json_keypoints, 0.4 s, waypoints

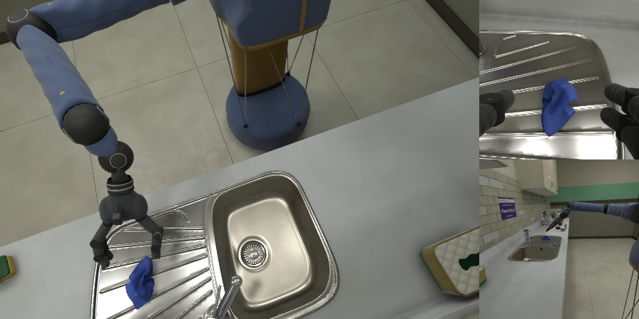R 790 -720 968, 73 -28 -63, -23 -96 15, 100, tips 0 -62 177, 15 60 178, -15 61 178. Camera 954 -428 1727, -38 7 -92, 34 94 -6
{"arm": {"points": [703.2, -686.8, 1043.2, 804.3, -662.2, 958.3, 776.4, -777.7, 976.8], "thumb": [0.0, -62.2, 176.8], "index": [15.2, 60.4, 177.9], "middle": [-15.2, 60.5, 178.2]}}

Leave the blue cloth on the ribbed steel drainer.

{"arm": {"points": [696.6, -684.0, 1053.8, 797.3, -659.3, 968.5, 769.3, -775.0, 986.9], "thumb": [0.0, -62.4, 176.2], "index": [15.2, 60.4, 177.7], "middle": [-15.2, 60.9, 178.1]}}
